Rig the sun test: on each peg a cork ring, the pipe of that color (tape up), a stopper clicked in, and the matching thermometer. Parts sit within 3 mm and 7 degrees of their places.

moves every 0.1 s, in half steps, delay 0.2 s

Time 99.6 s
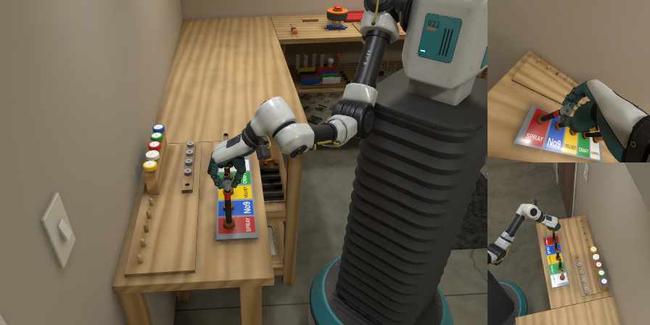C535 R488657453495600507401494509017t515531624i523563626m506563626r490541560l479540554e573637496

R504508501
R504506501
hold
Rt500506499i500496499m500496498r499501499l500501499
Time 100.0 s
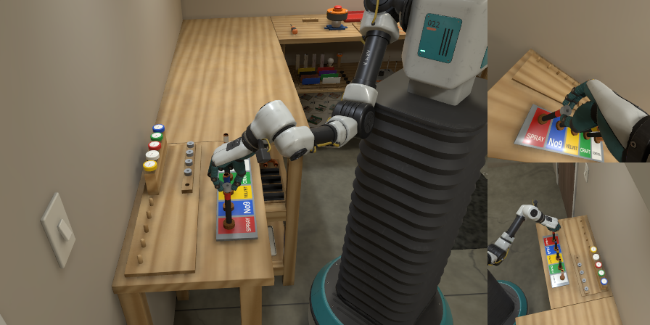C535 R488659453495600507401494509017t515531624i523563626m506563626r490541560l479540554e574638497

hold
hold
R502498501t500504499i500498499m500498499
R502502499t500501500i500501500m500500501r501499501l500499501
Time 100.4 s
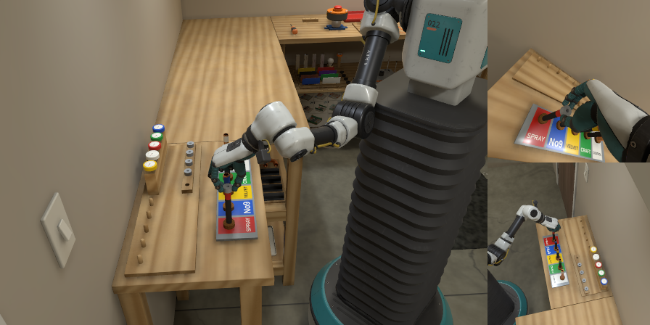C535 R488660453495600507401494509017t515530625i524562626m506562625r490541559l478541553e574638497

Rt500498499i499503500m500503500
R504496501t500496499i499505500m500505500
R501482502493498494500t500496500
R501470504486498490500r500500501
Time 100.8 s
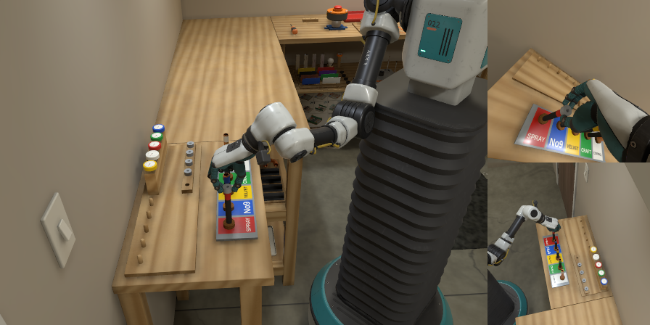C535 R488660453495600507401494509020t515529625i524564626m507564626r491541560l478540554e574638497

R499472504488500490500t500499500r500500502l501499502
Ri500499500l501499504
Rt500501500r499500502
Rt500505500i500495500m500494500r499500505l500500504
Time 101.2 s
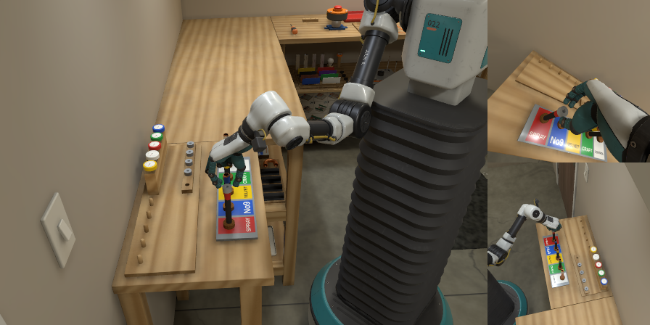C535 R488657454500600500400500509027t515526625i523568626m507567626r491540561l479539555e571638498

Ri500495500
Rt500505500i500495500m500494500r500500503
Rt500504500i500494500m500494500
Rt500504500i500495500m500494500
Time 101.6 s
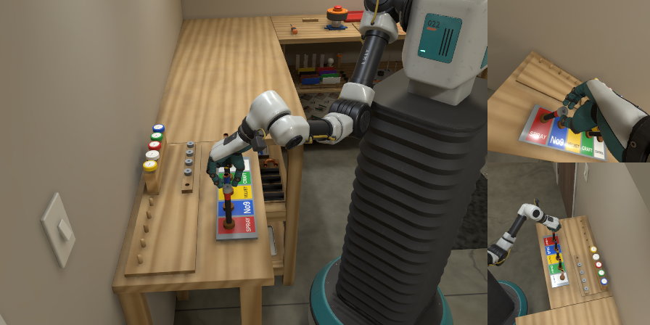C535 R488657454500600500400500509018t515530624i523563626m507562626r490540566l479539560e571637498

Rt500505500i500494500m500494500
Rt500505500i500494500m500494500
Rt500505500i500494500m500494500
Rt500505500i500494500
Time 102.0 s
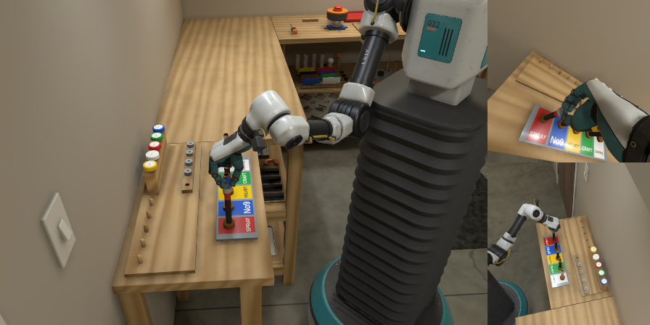C535 R488657454500600500400500509006t515535625i523557626m507556626r490540566l479539560e571637498

Rt500505500
R504498499t500501499m500498499
R504508501t500506498i499496498m499497498r500500499l500500498
R504522501t500505498i500497498r500500497
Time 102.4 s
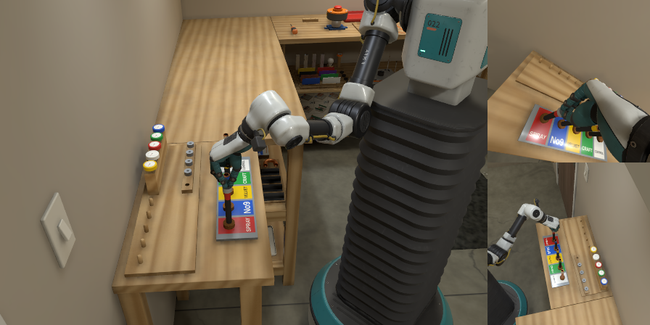C535 R488657454500600500400500509000t515540625i524551626m507551626r490540566l479539560e571637498

R504532501t500507498i499496499m500495499l501500497
R504540501r500500497
R504542501m500496499r500500497l501501498
Rl500500498
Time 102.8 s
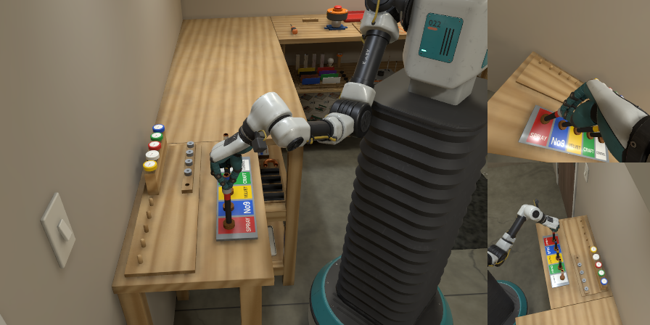C535 R488657453499600499400499509000t515540624i523549625m506548625r490540563l479539557e571638498

R502542501
Rr500501498l500501498
R504538501
R504512501
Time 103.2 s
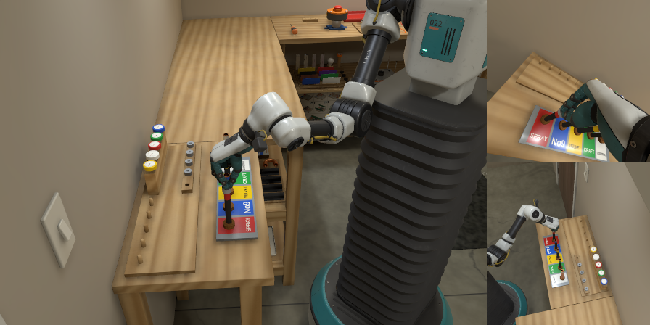C535 R488657453498600498400499509000t515540624i523549625m506548624r490540561l479539555e571638498

R500488508i500498499
R480476534504500499500t500501499i501503500m500504500r500500501l500500501
R461474566503500503500t500492500i501513502m501514501r500499503l501499504
R451492588503500503500t500485500i500517500m500520500r500498504l500499503
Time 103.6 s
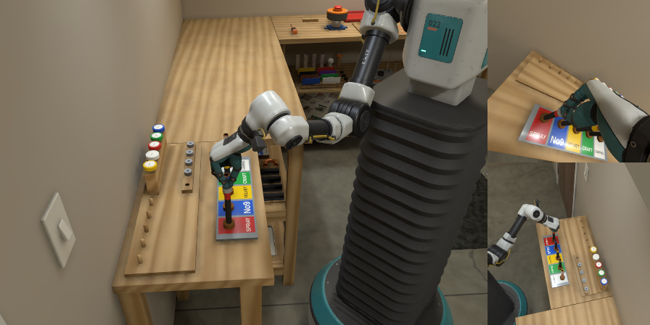C535 R487657455501600500400501509000t515540624i523549625m506548625r490541560l479541554e571637498

R450514592503500503500t500485501i500517500m500517501l500500503
R448528591503500503500r500500502l500500502
R447534587503500503500t500496500r500500502
R447538585503500503500m500501500
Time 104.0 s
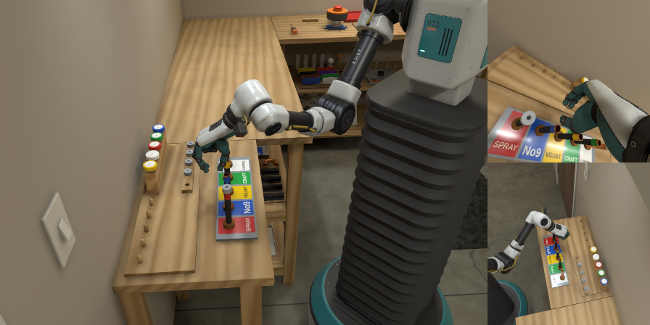C535 R476657472499600502400499509025t515527624i524566625m507567625r490539563l478540557e563640509

R447542585503500503500r500500502l500499501
R450546584503500503500r500501501
R450550582503500503500
R457550573503500503500
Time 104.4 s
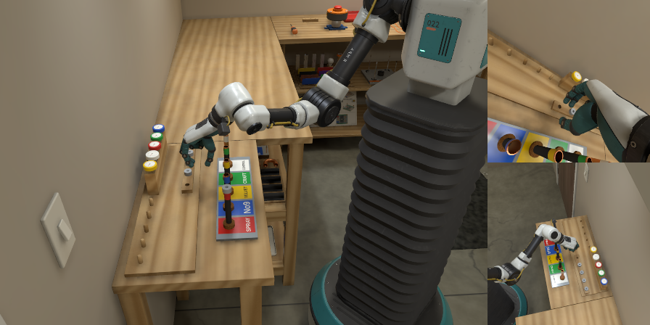C535 R465666490497600505400497508029t515525624i524569625m506569626r490539566l479539559e556643526

R463546565
R472538548501500502500
R480532534501502502500
R491524518
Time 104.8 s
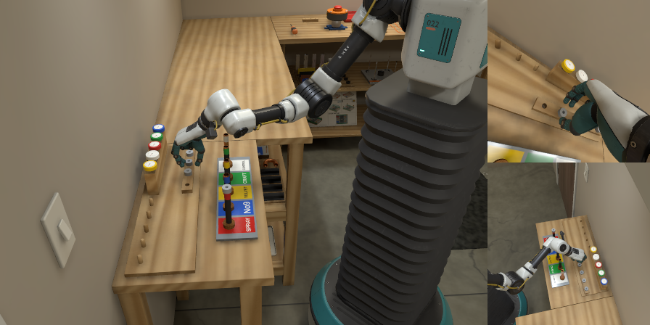C535 R456677505496600507400496508030t515525624i524569625m506569626r490540566l478539559e552642538

R498516506501500502500
hold
R504500499
hold
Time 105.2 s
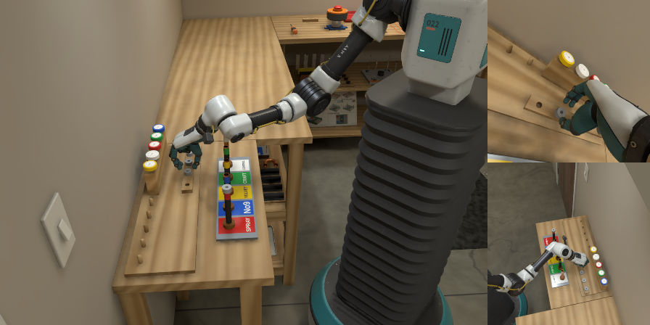C535 R454682508495600507401495509030t515525624i524569625m506569626r490540566l478539559e551642541

hold
R502512501
R502526499t500505500i500495500m500494500
R502524499
R502512499t500505500i500494500m500494500
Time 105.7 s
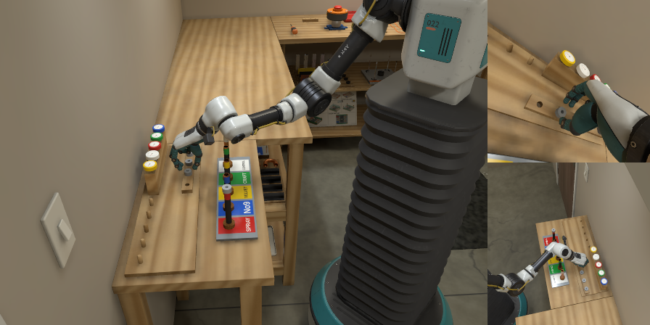C535 R454683508495600507401494509030t515525624i524569625m506569626r490540566l478539559e552642541

Rt500504500i500494500m500494500
Rt500504500i500494500m500494500
Rt500500499i499498500m500499500
Rt500505499i499498499m500498499r500500499
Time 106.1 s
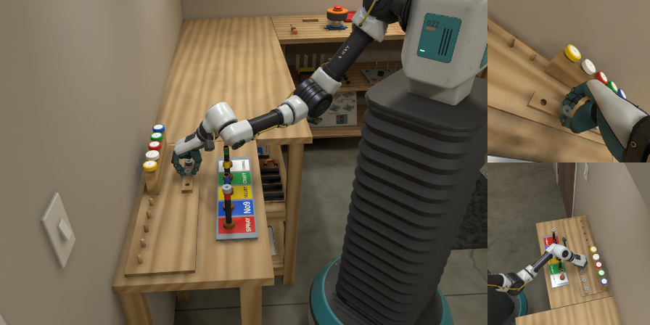C535 R454687508495600507401494509019t515529624i524563626m506562626r490540566l478539559e552642540

R502496501t501507498i499497498m500498498r500500497l501500497
R502482501m500497498
R505464497i500496499r500500497
R522440479498500499500r500500497l500500498
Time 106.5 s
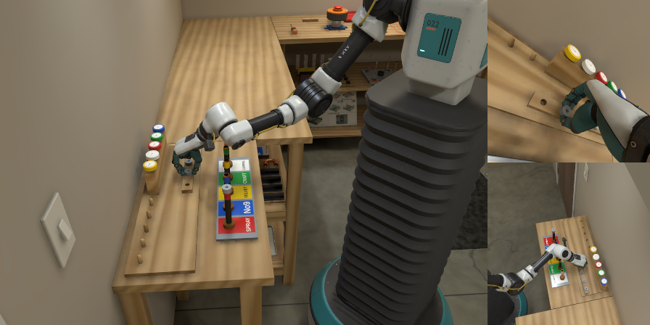C535 R454687508495600507401494509017t515529624i524562626m507561626r490540565l479539559e552642540

R540426459l500501498
R555424443499500498500
R559434436499500498500i499496499r499501498l500501498
R563440430497500497500
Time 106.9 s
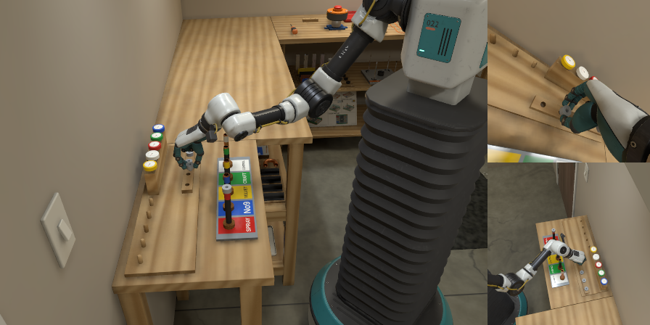C535 R457677504495600506401495509017t515530624i524562626m507561625r491540561l479539555e553643539

R565444431
R567446429497500497500
R567450429
R564456435499500498500
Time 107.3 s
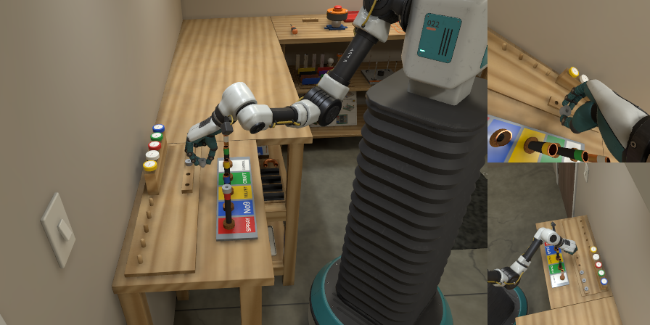C535 R470665490497600505400496509017t515530624i524562626m507561625r490541559l478540554e558645528

R556462441499500498500
R547474451
R535486462498500499500
R520500481
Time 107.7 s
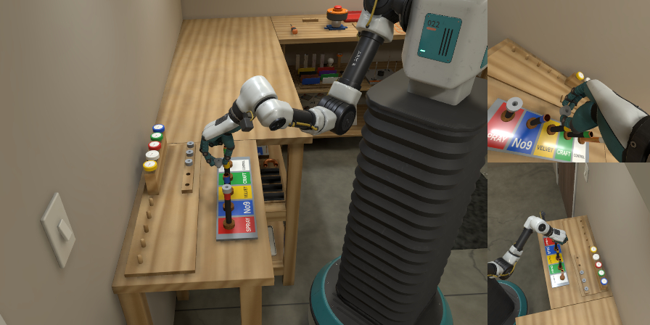C535 R482656477498600503400498509017t515530624i524562626m507561625r490541559l478540554e566644514

R508508494
R504508501
hold
hold
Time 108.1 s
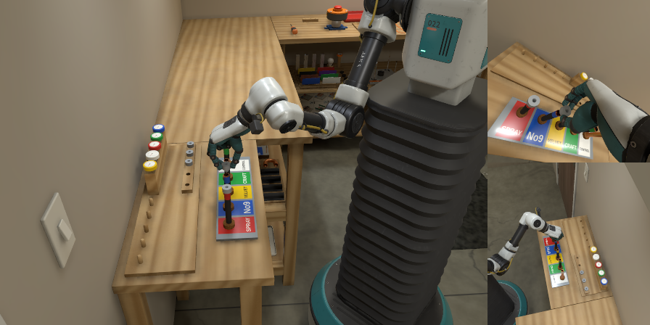C535 R486656471498600503400498509017t515530624i524562626m507561625r490541559l478540554e570644510

hold
R503502497
R501508496
R502510499
R502508501
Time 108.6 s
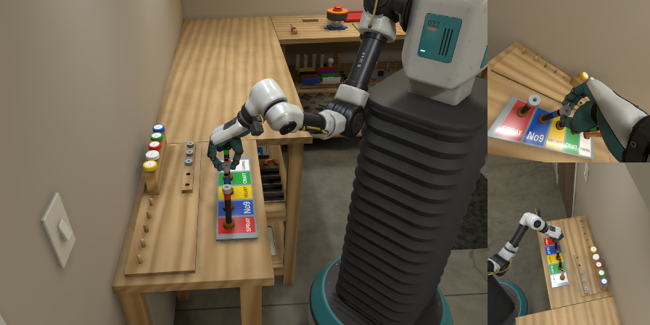C535 R486657471498600502400498509017t515530624i524562626m507561625r490541559l478540554e570644510

R502506501
R502506501
hold
hold
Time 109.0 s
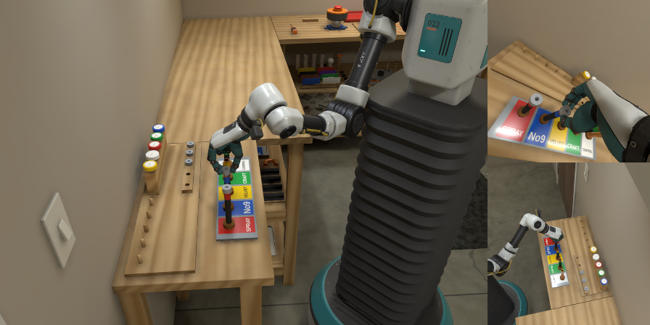C535 R486659471498600502400498509017t515530624i524562626m507561625r490541559l478540554e571644510

hold
R504500499t500505499i499497499m500498500
R504502499t500502500i500499500m500499500
Rt500499500i500501500m500501500
Rt500497500i500503500m500503500
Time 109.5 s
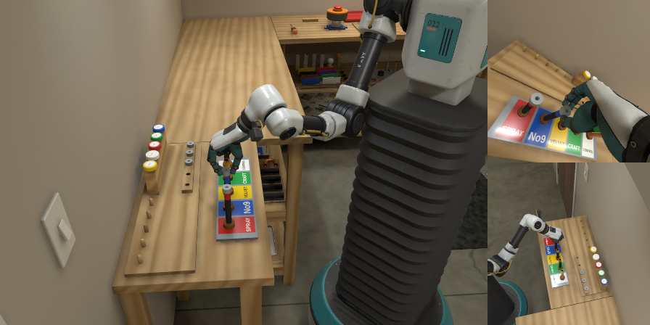C535 R486660471498600502400498509017t515530624i524562626m507561625r490541559l478540554e571645510

R504484501497500497500t500497500i500504500m500504500
R504470501495500496500t500503500i499497500m500498500r500499507l500499506
R504470501t501509499i499494499m499495499r500500505l501499504
Rt500506500i500494500m500495500r500500506l500499505
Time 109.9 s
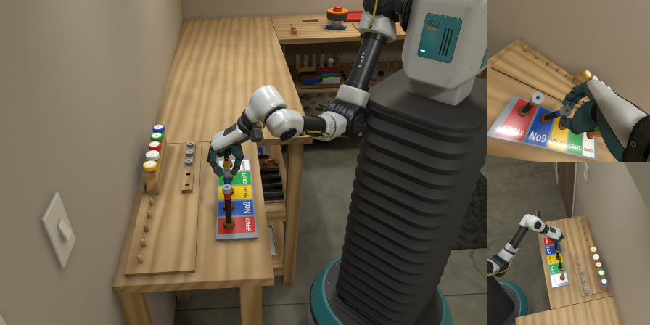C535 R487660471499600502400499509022t515527624i524565626m507563626r490541559l478540554e571645511

Rt500505500i500494500m500495500
R502496499t500503500m500496500
Rt500504500i500494500m500495500
Rt500504500i500494500m500495500l501500500
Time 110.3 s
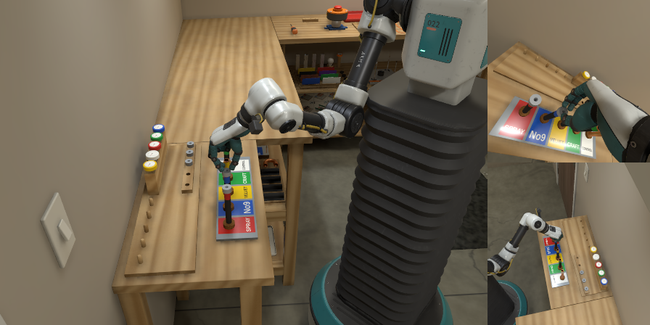C535 R487657471500600500400500509010t515534624i524559626m507559625r490540566l478539559e570644510

Rt500504500i500495500m500495500
R502498501t500504500i500496499
R502508501t500505500
R504522501t500501499
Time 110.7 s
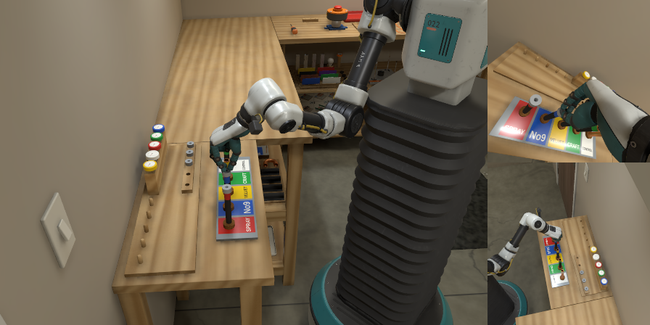C535 R487657471500600500400500509000t515538624i524552626m506553625r490540566l479539560e570644510

R504532501t500506498i499497499m500497499r500500498l500500498
R504540501r500500497
R504542501l501500497
Rr500500497
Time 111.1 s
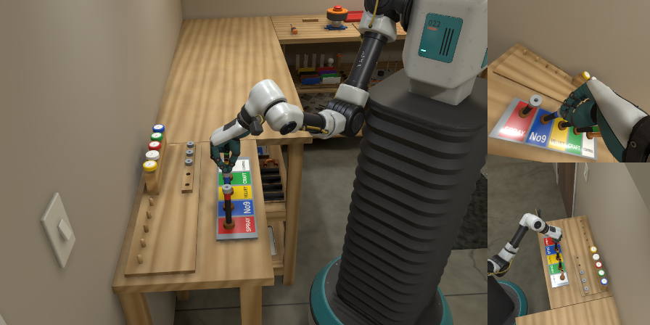C535 R486657471498600499400498509000t515539624i524550625m506550625r490540566l479539559e570644511

Rr500500497l501500498
hold
R504538501r500501497l500501498
R504518501
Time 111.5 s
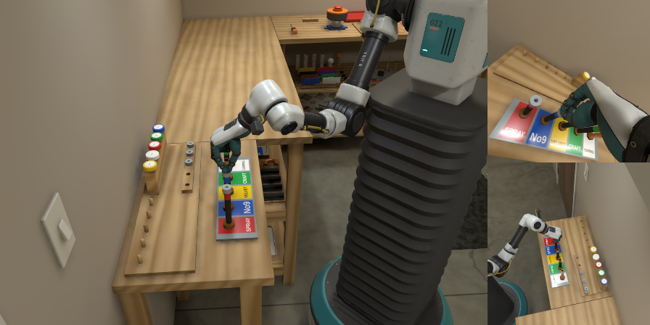C535 R486657471498600498400498509000t515539624i524550625m506549625r490540562l479539556e570644511

R504496501
R504492499r500501499l500501499
R504494499
R506508500
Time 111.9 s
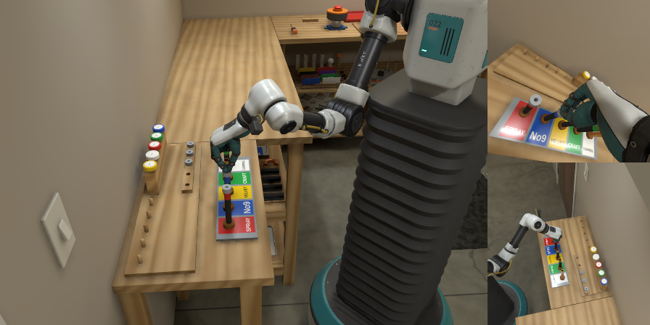C535 R487657471500600500400500509000t515540624i524550625m507549625r490541560l479540554e569644511

R506520500
R506534502
R504546501
R502548501
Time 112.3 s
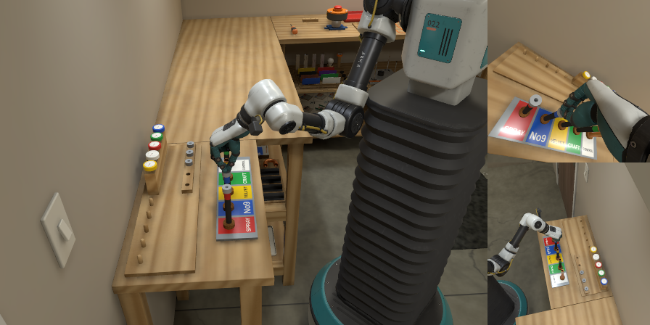C535 R487657471499600500400499509000t515541624i524550625m507550625r490542559l479541554e570644510

hold
hold
hold
R504516501
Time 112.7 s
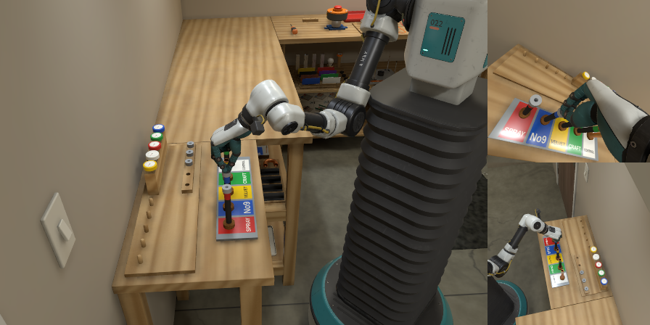C535 R487657471497600498400497509000t515541624i524550625m507550625r490542559l479541554e570644511

R501488504
R482470528t500499500i500503500m500503500r500500501l501499501
R464462556503500503500t500490500i501513501m500512500r500500502l500500502
R454484576t500484500i501519501m500517500r500497504l501498504
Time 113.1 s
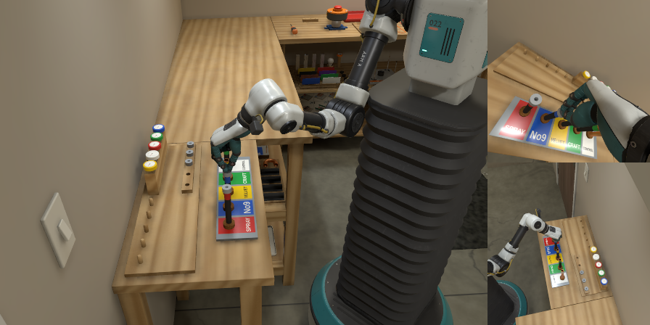C535 R487657471500600500400500509000t515541624i524550625m507550625r490542559l479541554e569644511

R450512584503498503500i500516500m500516500r500497504l501498503
R447532587503500503500r500498503l500498503
R445542585505500504500r500500502l500500502
R447546579
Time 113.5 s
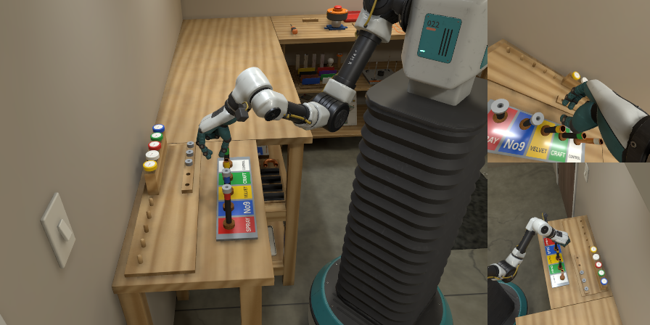C535 R477655485499600502400499509023t515528624i524566626m507565625r490539563l479539557e560644523

R448548577503500503500r500501501
R450550577503500503500r500501501l500500501
R451552578503500503500
R456550571503500503500
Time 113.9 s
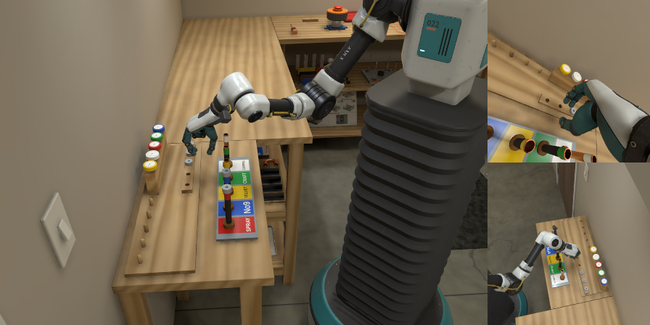C535 R466665502497600504400497509029t515525624i524569625m507569625r490539565l479539559e554644541

R461546560
R471538546501500502500
R480530534501500502500
R491524518
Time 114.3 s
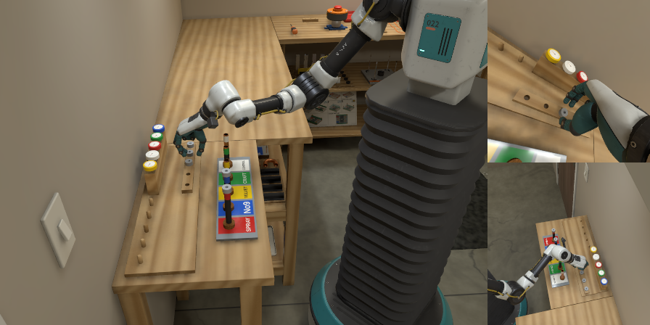C535 R456676517496600506400496508030t515525624i524569625m507569625r490540566l479539560e551641552

R498516506
R502508499
hold
hold
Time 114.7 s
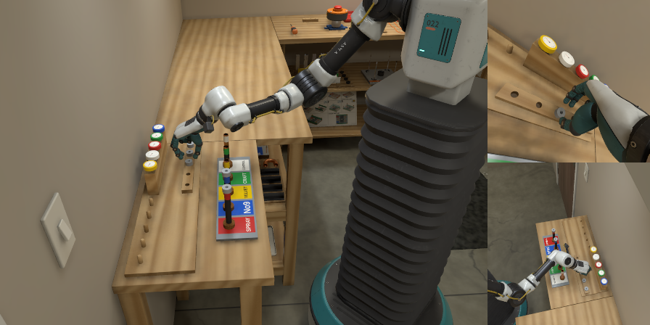C535 R453682522496600507400495508030t515525624i524569625m507569625r490540566l479539560e551640554

hold
hold
R502512499
R502524499t500504500i500495500m500496500
R502524499
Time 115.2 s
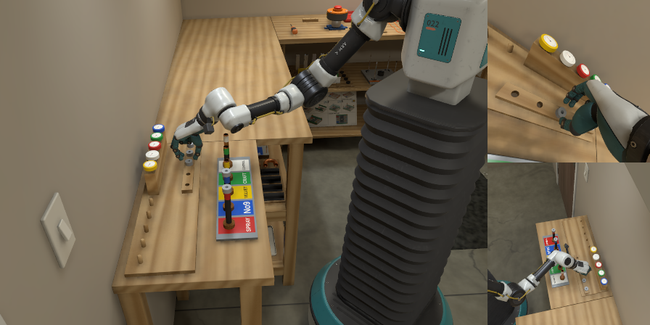C535 R453682521495600507400495508030t515525624i524569625m507569625r490540566l479539560e551641554

R502512499t500504500i500495500m500496500
Rt500504500i500495500m500496500
Ri500495500m500496500
Rt500501500i500497500m500496500
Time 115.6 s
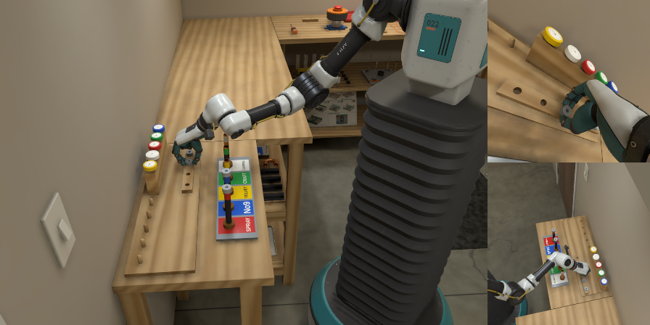C535 R453687521495600507400495508021t515529624i524564625m507565625r490540566l479539560e552641553

Rt500499500i500500499m500498500
R502494501t500505499i499497499l500500499
R502482501t500507498i499496499r500500497l501500498
R505464497t500506499i499497500l501500497
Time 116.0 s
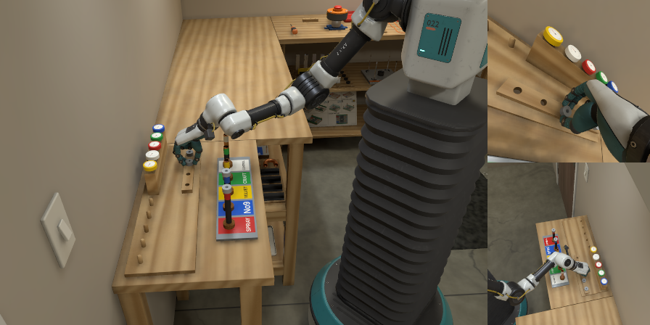C535 R453687521495600507400495508019t515528624i524562625m507562625r490540566l479539560e552641553

R522442481i500497499
R539428463498500499500t501505499i500496499m500498499r500500497l500500498
R554426448l500501498
R560432442497500497500t501506499
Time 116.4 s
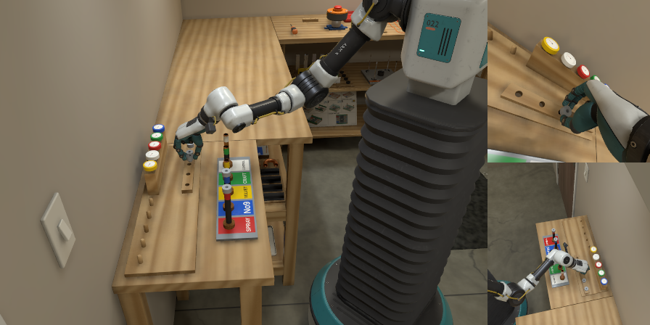C535 R455679519495600507400495508018t515529624i524562626m507563626r491540563l479539557e552641554

R563440437r499501498l500501498
R564444435497500497500
R566448435l500501499
R566450435499500498500
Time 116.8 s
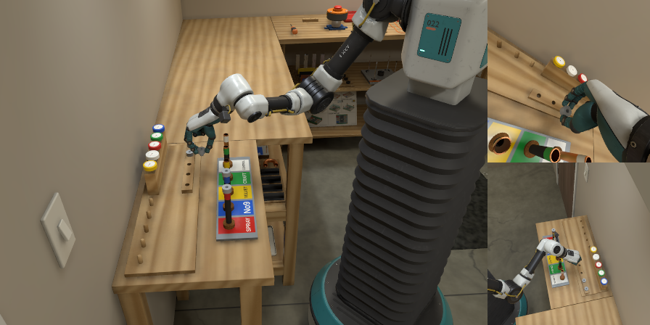C535 R467666507496600505400496508017t515530624i524561626m507562625r490540560l479540554e555644549

R563454439497500497500
R557462445
R547474457499500498500
R536486466
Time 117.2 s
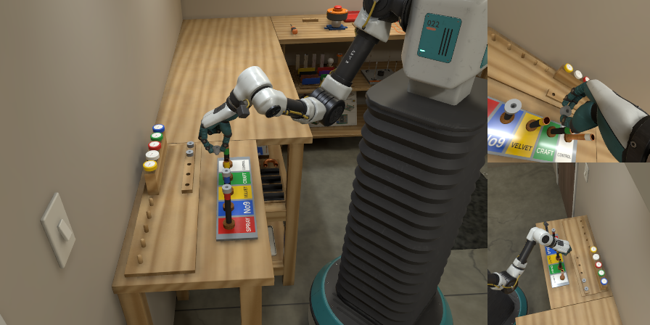C535 R480657494498600503400497509017t515530625i524561626m507562625r490541560l478541554e561647534

R520498481
R508508492
hold
R502502501
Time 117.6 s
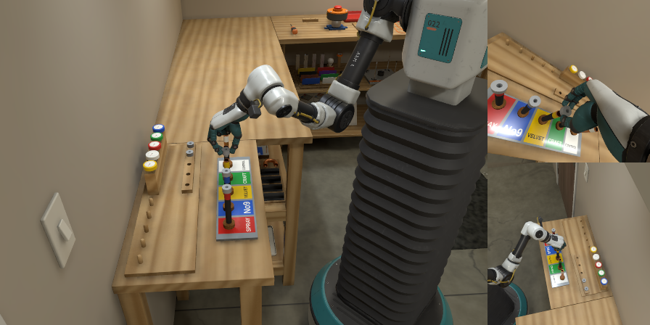C535 R486655488499600503400498509017t515530625i524561626m507562625r490541560l478541554e566648525

hold
hold
R504500499505500505500
R504502499510500509500
R505504497
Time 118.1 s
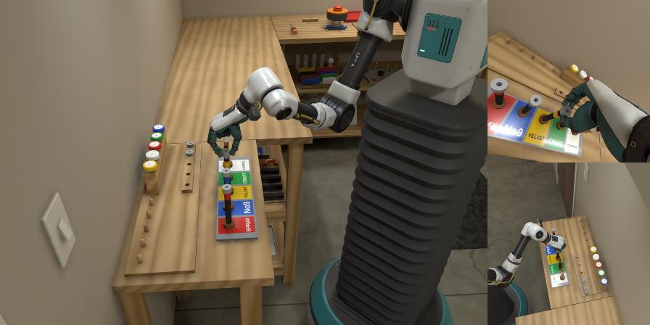C535 R486656488499600502400499509017t515530625i524561626m507562625r490541560l478541554e567648526

R502506499
R502508501
R502508501
R502506499
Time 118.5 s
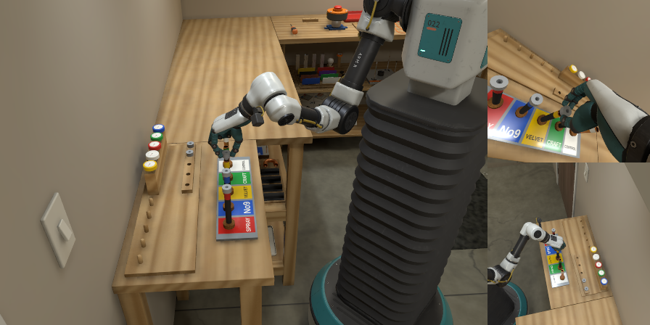C535 R486658488495600507401494508017t515530625i524561626m507562625r490541560l478541554e570649524

R504506499
hold
hold
hold
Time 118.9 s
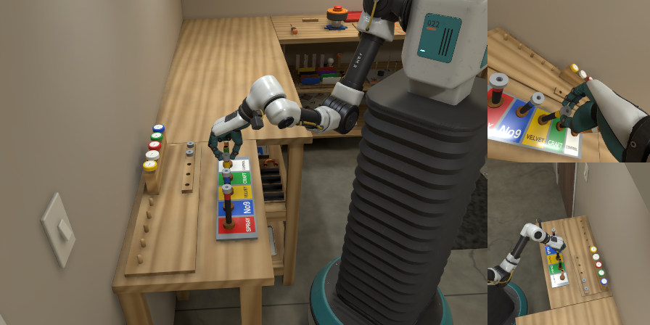C535 R486660488495600507401494508017t515530625i524561626m507562625r490541560l478541554e570649525

R502500501t501503499i499498499
R502502501t501500500i500499500m500499500
Rt500498500i500502500m500502500
R502498499t500496500i500504500m500505500
R502484501493500494500i500504500
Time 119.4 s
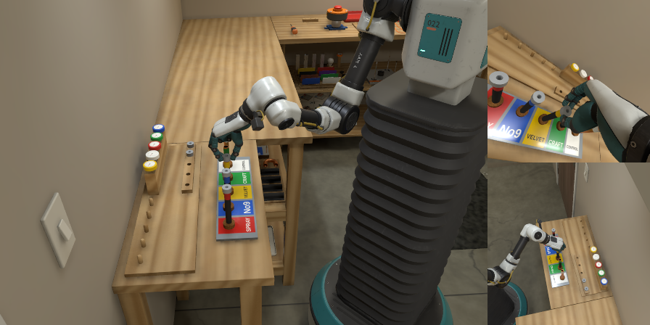C535 R486660488495600507401494509018t515529624i524562626m507562625r490541560l478541554e570649525

R503468503486500490500t500506500i499494500m500495500r500499507l501498506
R503470503t500507500i499494500m500495500
R504486501495500496500i499493500
Rt500506500i500493500m500495500l500500501
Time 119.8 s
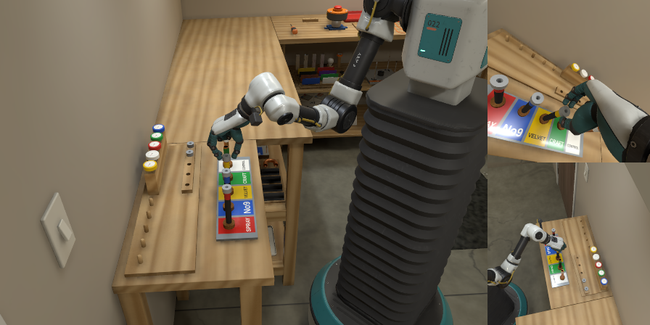C535 R486658488498600502400498509024t515527625i524564626m507566625r490540561l479540555e568649526

R502496501500500500500t500505500i500494500m500495500
Rt500505500i500493499m500495500
Rt500505500m500494500
Rt500505500m500495500
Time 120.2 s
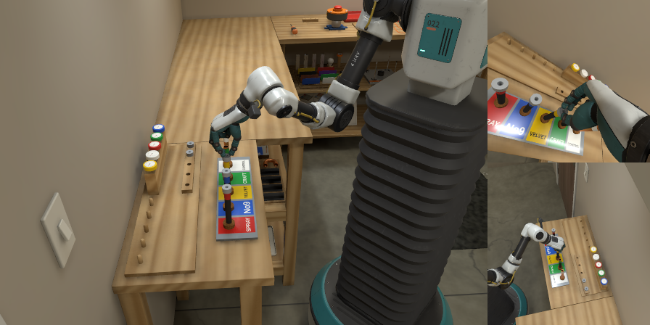C535 R486657488500600500400500509007t515535625i524555626m507558625r490540566l479539560e567648527

R502498499t500505500i500499500m500495500
R502510499t500505499i500498500m499498499r500501499
R502522499t500507498i499496499m499497499r500500497l500501498
R504532501i499495499l501500497
